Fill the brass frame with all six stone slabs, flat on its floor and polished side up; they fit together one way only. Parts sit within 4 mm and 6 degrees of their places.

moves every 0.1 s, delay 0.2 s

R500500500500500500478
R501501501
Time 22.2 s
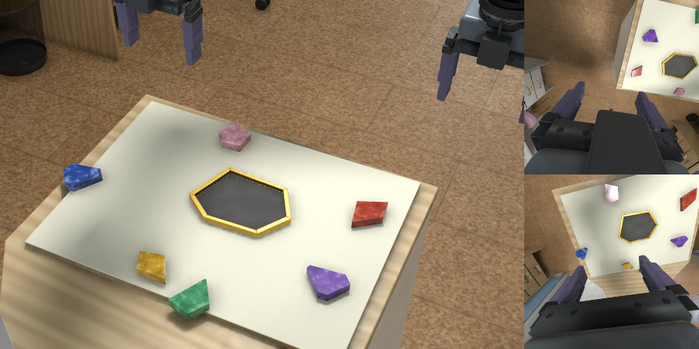C544 R466667487500600500590500457094e496581554 L573659446500600500410500543094e646556462

R503503504
R507509510500501500500e500501511
R512515518e502501518
R517524524500502500500e498510526
R520536527500503500500e493521529
R521550528500502500500
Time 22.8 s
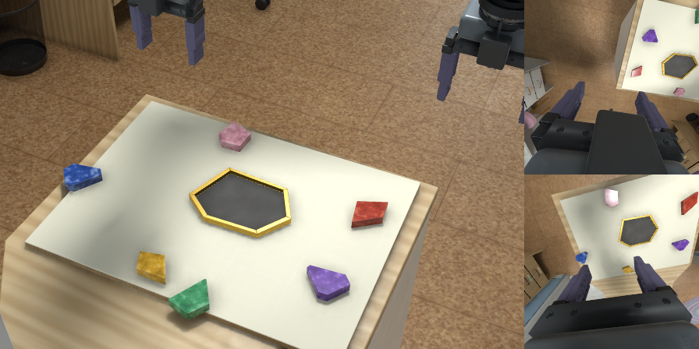C544 R471674494500600500589500455072e496583562 L573659446500600500410500543094e646556462

R521563528500502500500
R521570528500502500500e487538518
R521572528500502500500e489536512
R519564527500502500500e492532510
R518552525500502500500e496524509
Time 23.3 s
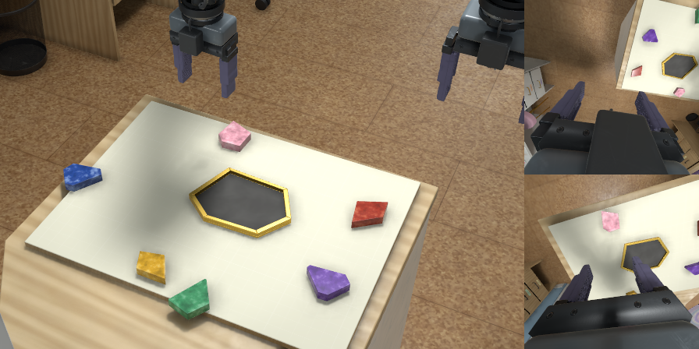C544 R482705508500600500588500452072e489602573 L573659446500600500410500543094e646556462

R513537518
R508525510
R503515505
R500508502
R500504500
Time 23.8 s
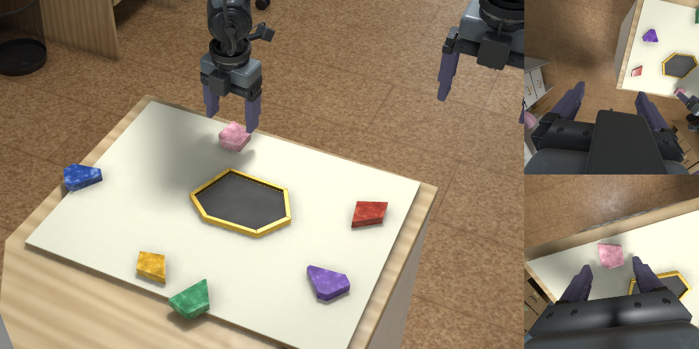C544 R489728518500600500586500450072e487612576 L573659446500600500410500543094e646557462

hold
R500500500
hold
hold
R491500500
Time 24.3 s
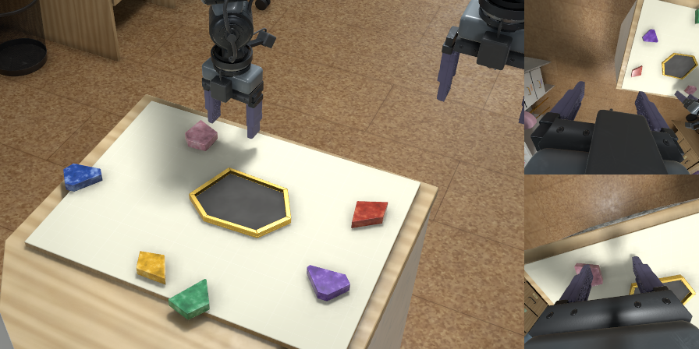C544 R489729518500600500586500450072e487613576 L573659446500600500410500543094e646557462

R476500501
R467499501
R465499501
R475500501500499500500
hold
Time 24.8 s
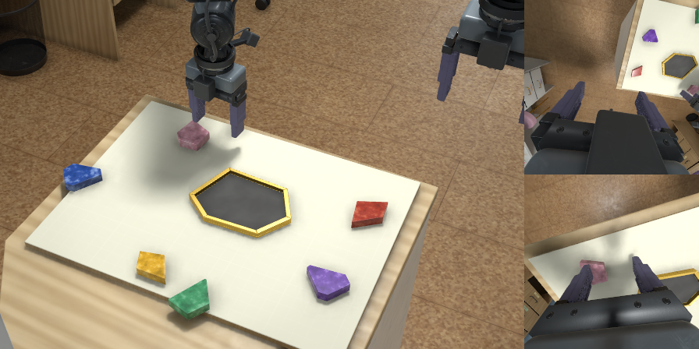C544 R478729519500600500586500450072e487614576 L573659446500600500410500543094e646557462

R499500500
R500500500
hold
R498502500500502500500
R496504501500505500500
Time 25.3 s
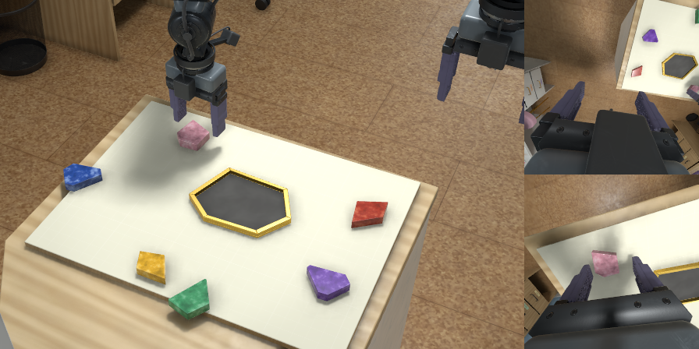C544 R474729519500600500587500450072e487614576 L573659446500600500410500543094e646557462

R495507502500506500500
R495510502500506500500
R497511501500505500500
R498509500500503500500
R499507500
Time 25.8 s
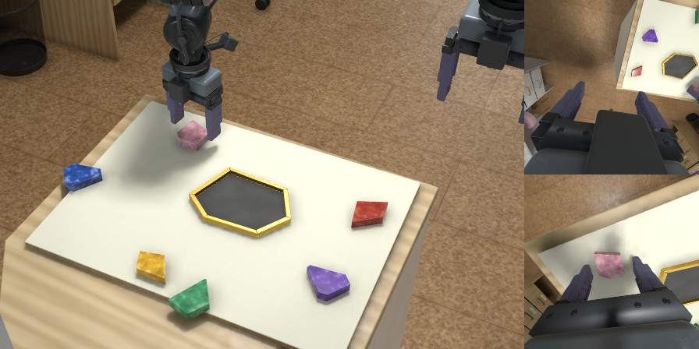C544 R471733520500600500582500442072e486619576 L573659446500600500410500543094e646557462

R499504500
R499502500
R500501500
hold
R500500500500500500467
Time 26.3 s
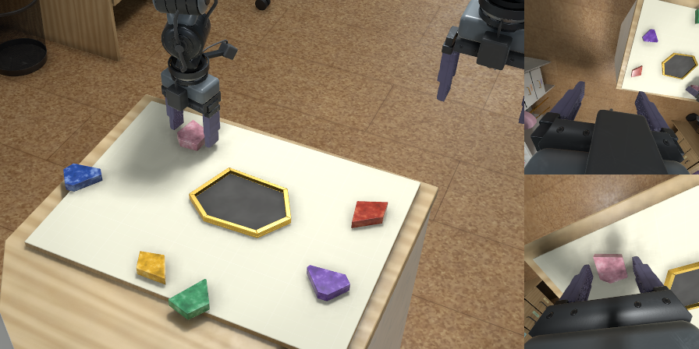C544 R471736520500600500581500441072e486621576 L573659446500600500410500543094e646557462

R500500500
hold
hold
hold
hold
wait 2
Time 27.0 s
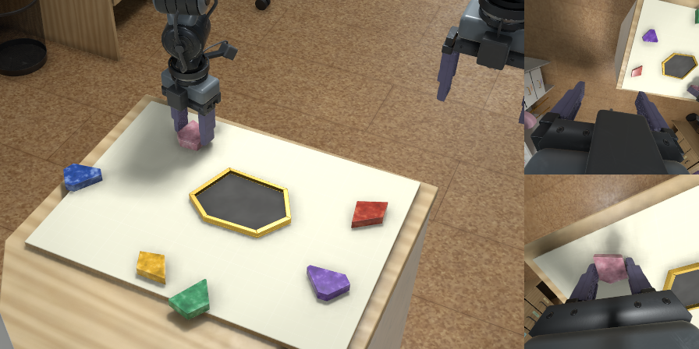C544 R471736520500600500581500441050e486621576 L573659446500600500410500543094e646557462

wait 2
R500498500
R500495500
R500489499500499500500
R500483498500496500500
R501481494500488500500
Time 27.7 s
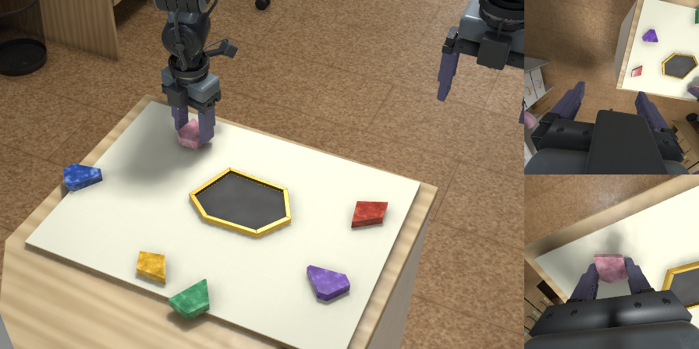C544 R471733520500600500581500442049e486619576 L573659446500600500410500543094e646557462

R503484490500479500500
R504490485500469500500e498503497
R505495481500462500500e496515496
R504498482500464500500
R503499486500469500500e496516494
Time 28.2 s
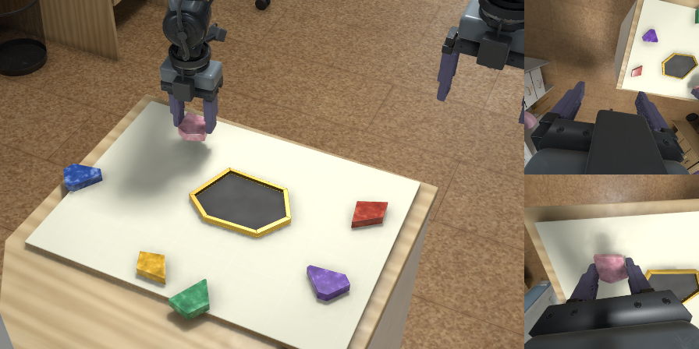C544 R473726513500600500599500485049e486619575 L573659446500600500410500543094e646557462

R503500487500471500500e496488484
R504500483500467500500e496472473
R505499480500461500500
R505499479499459500500
R505500480499460500500
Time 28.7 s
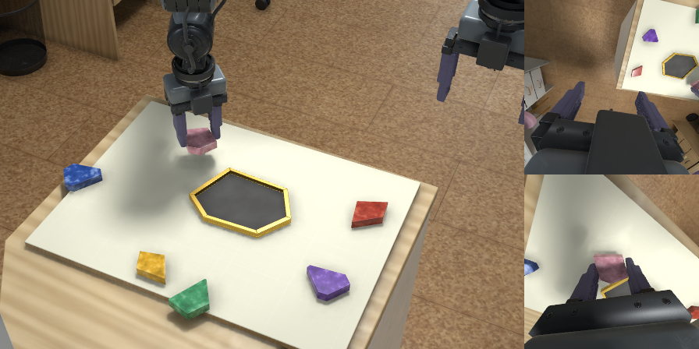C544 R475726503500600500583500556049e483614564 L573659446500600500410500543094e646557462

R505500480500460500500
R505499480500459500500
R505499480500459500500
R505499481500460500500
R505499481500460500500
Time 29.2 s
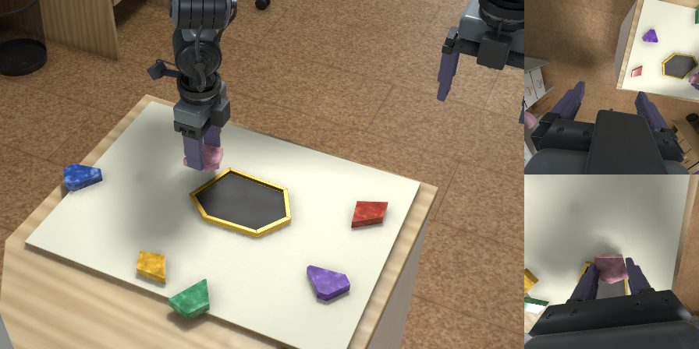C544 R478726493500600500526500597049e484605547 L573659446500600500410500543094e646557462

R504499481499460500500
R505500481500459500500
R505502482500462500500
R504504485500471500500e503500482
R502506491500482500500
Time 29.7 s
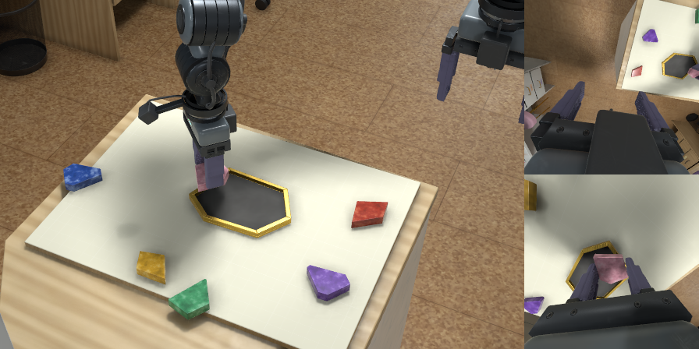C544 R481727482500600500451500587049e487600531 L573659446500600500410500543094e646557462

R500508496499492500500
R500508499499497500500
R500505500
R500502500
hold
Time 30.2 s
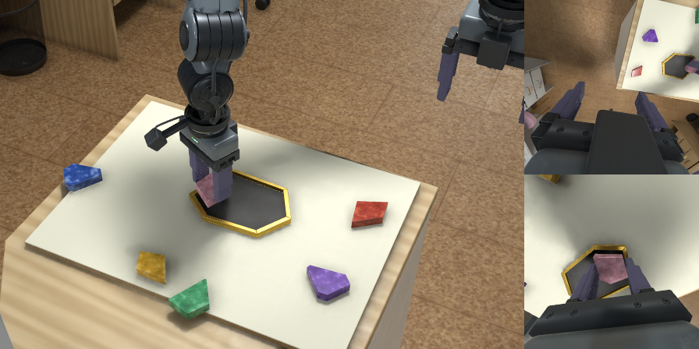C544 R481731480500600500436500577049e487602528 L573659446500600500410500543094e646557462

hold
R500500501
R499502501
R499503500
R500503500
R500504500
R500504500
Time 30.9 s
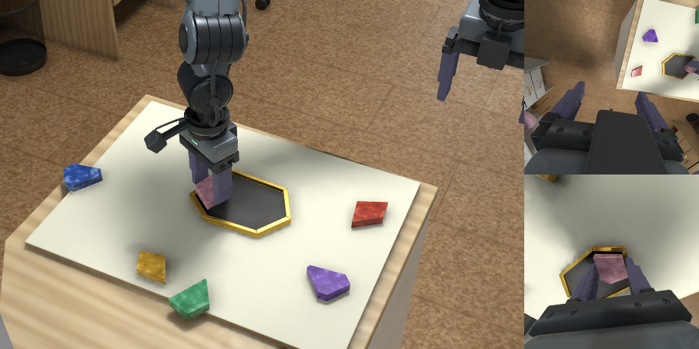C544 R481732480500600500436500577049e487603527 L573659446500600500410500543094e646556462

R500504500
R498503500
R497503500
R498503500
R499503501
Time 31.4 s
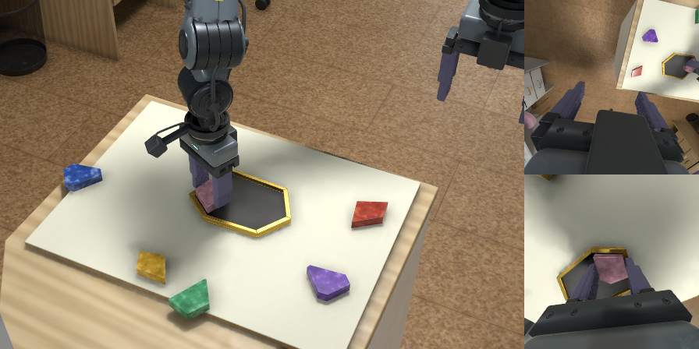C544 R481734480500600500436500577049e487605526 L573659446500600500410500543094e646556462

hold
hold
R499501501501500500510
R499501501501500500505
hold
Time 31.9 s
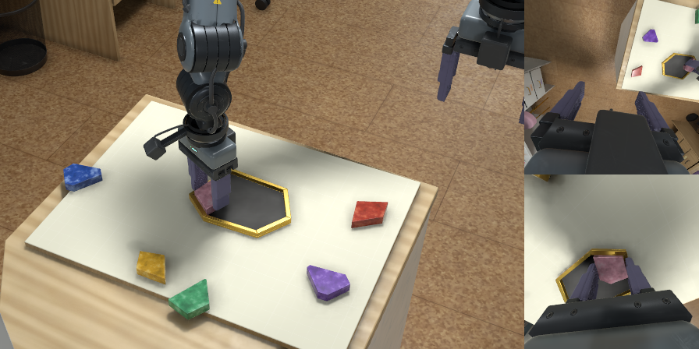C544 R480735480500600500436500577049e487605526 L573659446500600500410500543094e646556462

hold
hold
hold
hold
hold
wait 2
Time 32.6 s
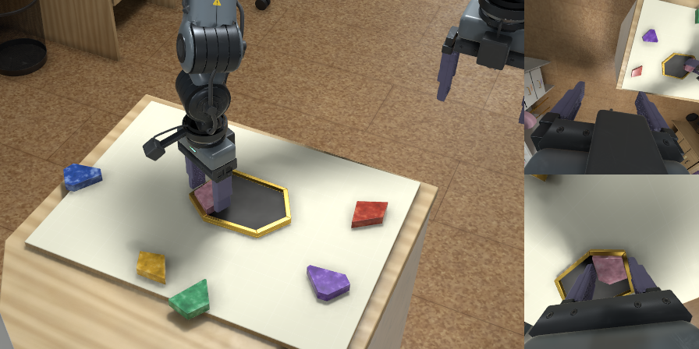C544 R480735480500600500436500577054e487605526 L573659446500600500410500543094e646556462

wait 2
R500497500 L501500499
R500494500500500500512 L503500499
R501487501500501500500 L507500497
R503479504500502500500 L511500495
R507467510500505500500 L516500492
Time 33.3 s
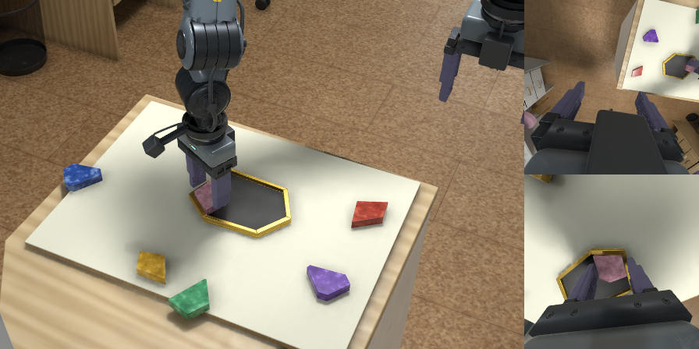C544 R480732480500600500437500578054e487603527 L574659446500600500410500543094e647556462

R512458518500509500500 L521500490e518497492
R518459527500513500500 L521500491e519499488
R523467533500515500500 L518500492e515500491
R524478536501516500500 L512500495
R524487536501517500500 L507500497
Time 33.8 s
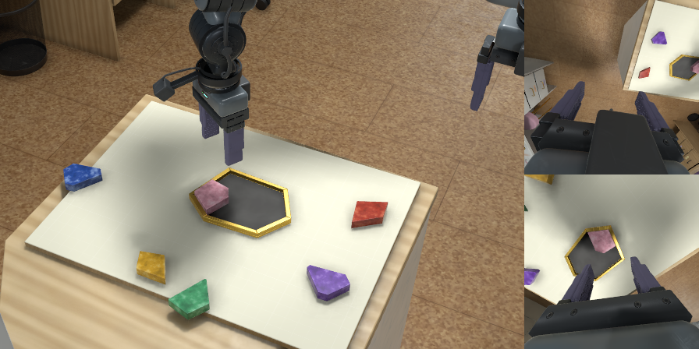C544 R488712492500600499453501588066e489593549 L584659441500600500410500543094e656555457

R523494532500516499500 L503499498
R520499528500513499500
R513500519501509500500 L500500500
R506500510501505500500
R502500504
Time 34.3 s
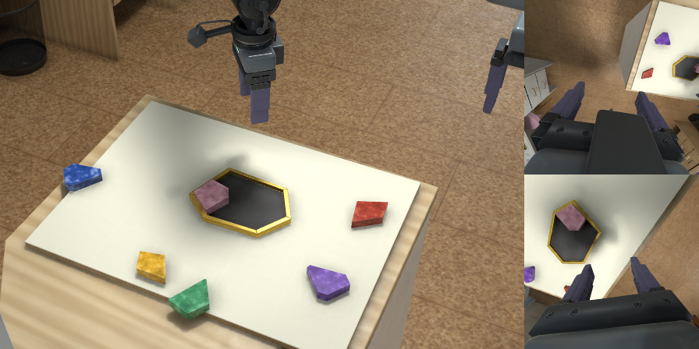C544 R500708508500600500478500598066e490594567 L586659440500600500410500543094e658555457

hold
hold
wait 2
R500500500500501500500
R500501500499502500500
R500501501499503499500
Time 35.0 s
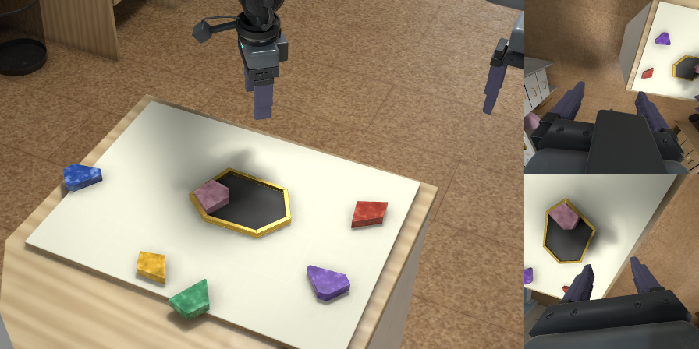C544 R500708508500600500479500598066e491594567 L586659440500600500410500543094e658555457

R501502501499504498500e499507508
R502503501498505498500
R503503501498506497500e499512512
R504504501498506497500e498515513
R506506499497507496500e498517513
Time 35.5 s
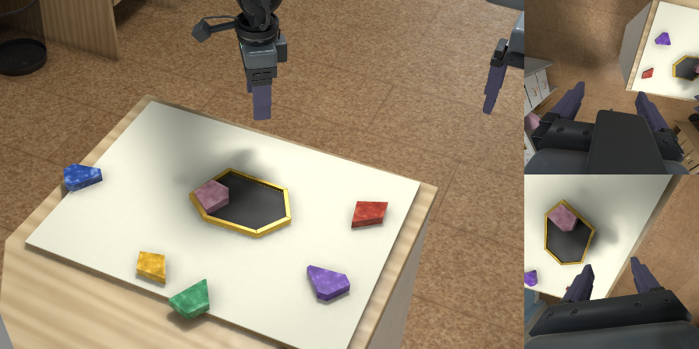C544 R501709509503600497487503599066e490598572 L586659440500600500410500543094e658555457

R508507498497508495500e498519513
R510507496497508495500e497523512
R513508494497507494500e497526510
R516509492497507493500e497528508
R519509490497506492500e497530505
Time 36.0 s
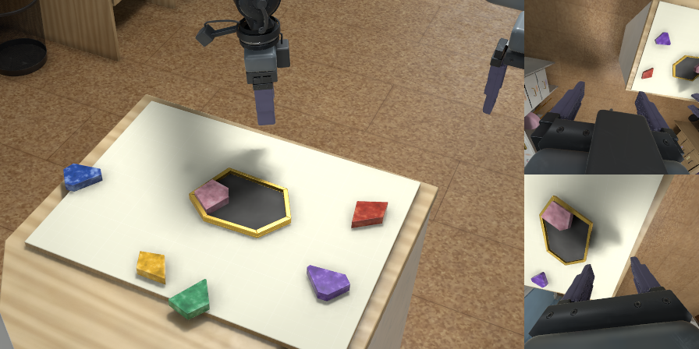C544 R505713508511599491502509600066e489610579 L586659440500600500410500543094e658555457

R522508486497505492500e496532501
R524508483497505492500e495532499
R527507482498503492500e494531493
R529506480498502492500
R531505479498501493500
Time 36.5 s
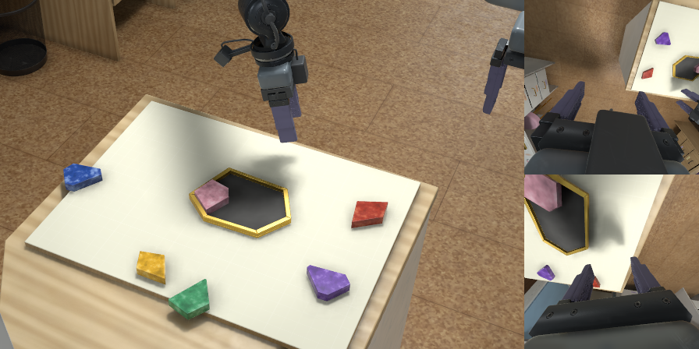C544 R517717500524596483514514598066e487627579 L586659440500600500410500543094e658555457

R532503479499499493500e494528479
R532500478499497494500e494522473
R534498476499495495500e494522467
R533498479500495496500e495516465
R530498482501495498500e495509463
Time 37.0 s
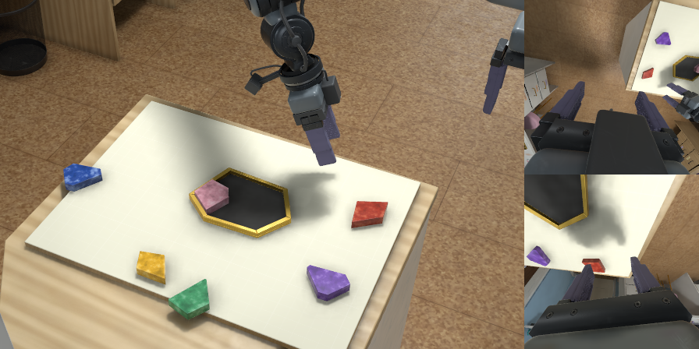C544 R536719487538591482513514598066e483642566 L586659440500600500410500543094e658555457

R526496484501494500500e496505463
R523495486501493501500e498502462
R520496488502492503500e499499460
R516497490502492505500e500493460
R511496492502493506500e501486463
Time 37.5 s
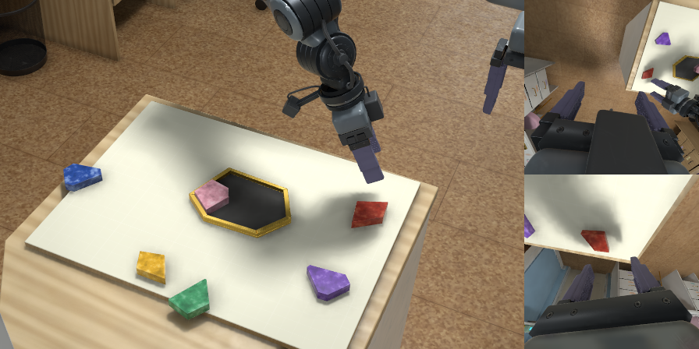C544 R550717479539591488502512599066e482644545 L586659440500600500410500543094e658555457

R507496494502494507500e502483466
R503497495502495508500e504484468
R500497495502495509500e505483470
R496497495501495509500e506480472
R494497496501496509500e506478477
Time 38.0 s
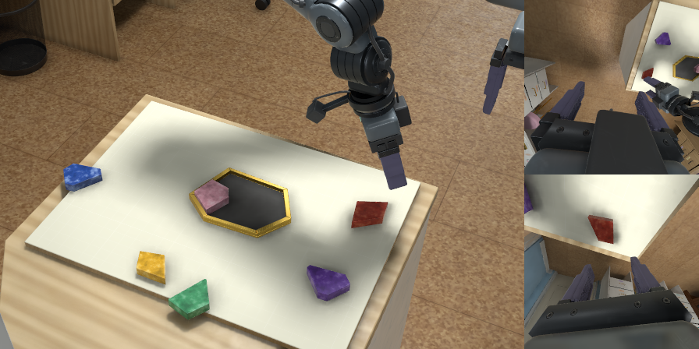C544 R554715475528596496489507599066e483636526 L586659440500600500410500543094e657555457

R492497497501497509500e507477479
R491497497501497509500e507479481
R490496497501498508500e508481484
R491496498501498507500e506484488
R491496498500499507500e505487490
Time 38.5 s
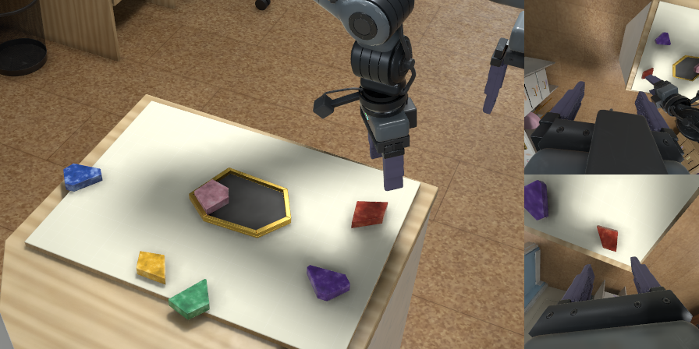C544 R550714473511599499481503598066e487624515 L586660440500600500410500543094e657555457

R492498498500499506500e504489492
R495498499500499504500e504491494
R497498500e503494497
R498499500500500501500
R499500499
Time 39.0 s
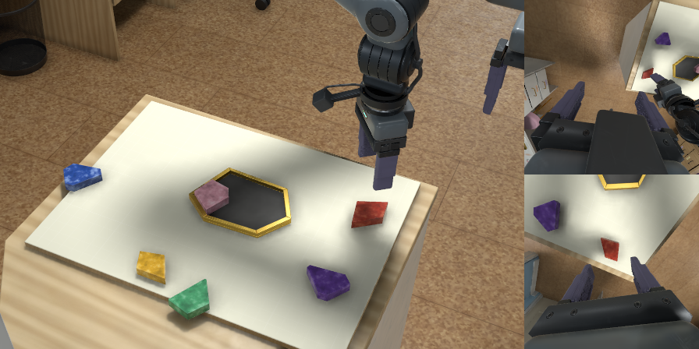C544 R546712472501600500479500598066e489618511 L586659440500600500410500543094e658555457

hold
hold
hold
R500509501e502500497
R500520501e503506494
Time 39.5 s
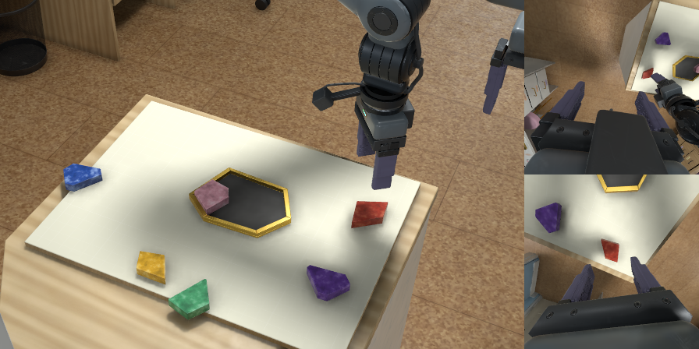C544 R545712472500600500479500598066e489618511 L586659440500600500410500543094e658555457

R500530500e502516493
R500537500e503523492
R500537500e502522493
R500532500
R499522500
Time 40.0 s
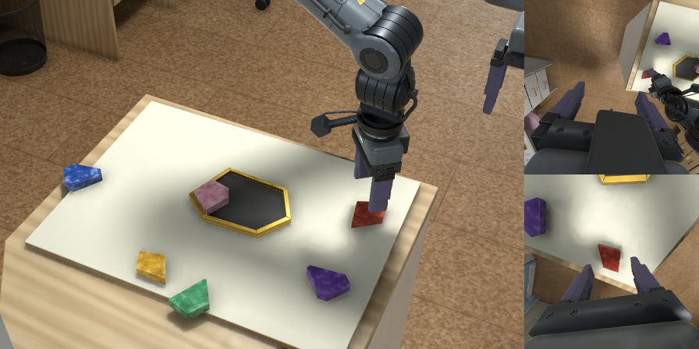C544 R545730472500600500479500598066e490626507 L586659440500600500410500543094e658555458

R500514500
R500506500
hold
hold
R500500500500500500467
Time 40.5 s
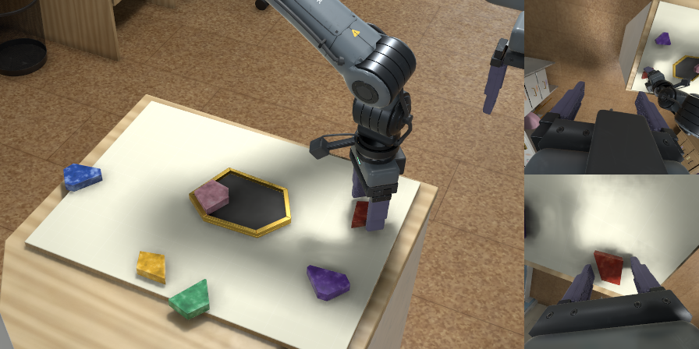C544 R545736472500600500479500598066e491631506 L586659440500600500410500543094e658555457

hold
hold
hold
hold
hold
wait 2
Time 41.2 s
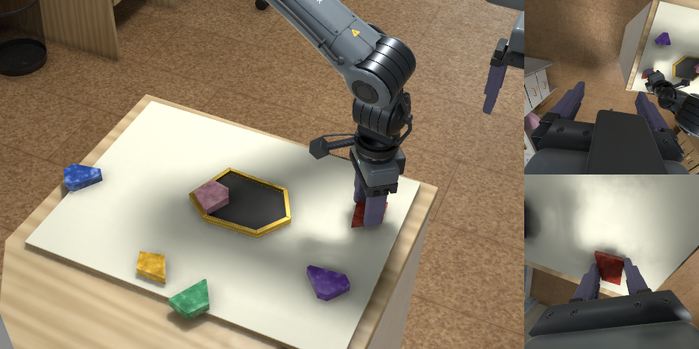C544 R545736472500600500479500598043e491631506 L586659440500600500410500543094e658555457

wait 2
R500498500
R500495500
R498489500500499500500
R495483501500496500500
R487482502500487500500
R477484503500476500500
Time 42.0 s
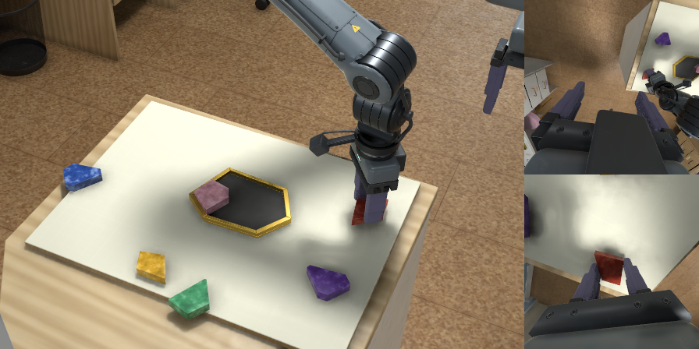C544 R545732472500600500477500597043e490628508 L586659440500600500410500543094e658555457

R466489506500465500500e488486530
R458495507500458500500
R455499506500455500500
R456500506500455501500
R457500507500455501500
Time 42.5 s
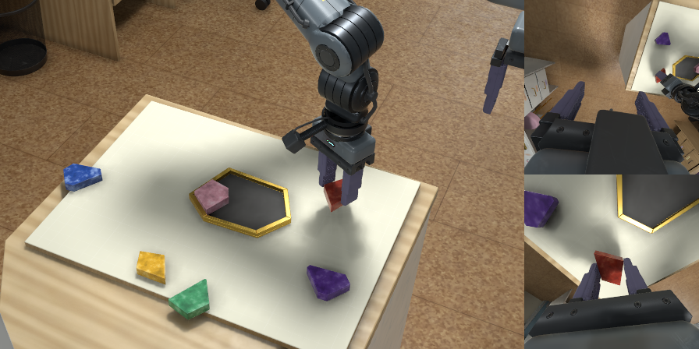C544 R528726475500600500426500567043e483623525 L586659440500600500410500543094e658555457

R458500506500457500500e494505531
R467502505500467500500e496506523
R480505504500478500500
R490507501500488500500
R497507500
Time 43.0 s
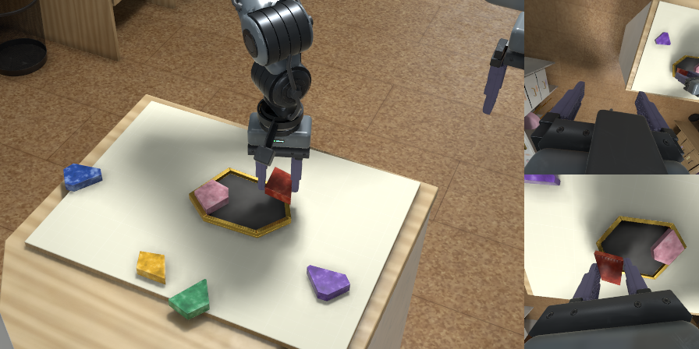C544 R507727478500600500400500500043e481624538 L586659440500600500410500543094e658555457

R500504500e500508500
R500502500e500508501
hold
hold
hold
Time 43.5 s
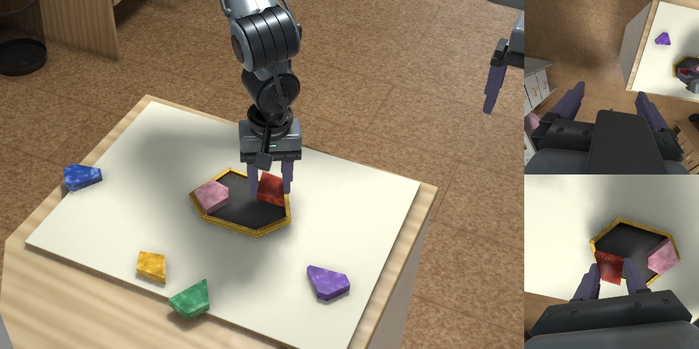C544 R505730479500600500400500493043e481627539 L586659440500600500410500543094e657554457

hold
R500501500
R500503499
R501505499
R501505500
R500505500
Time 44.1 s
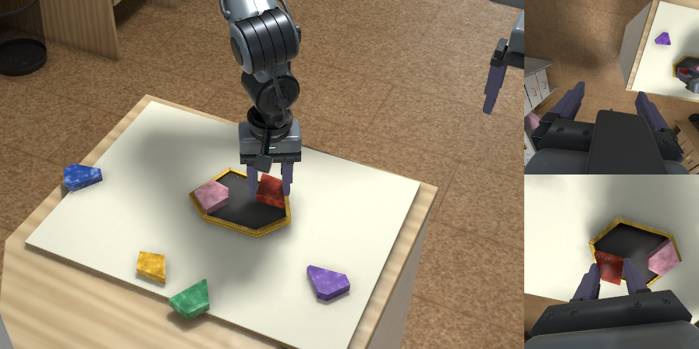C544 R505731478500600500400500493043e481627538 L586659440500600500410500543094e657554457

R499505500
R500505500
R502504501
R503503502
R502503501
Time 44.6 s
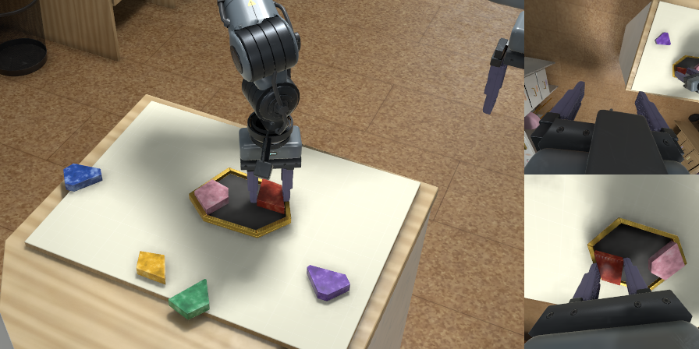C544 R506734479500600500400500493043e481628537 L586659440500600500410500543094e657554457

R501502501500499500500
hold
hold
R501501500500500500510
R501501500500500500505
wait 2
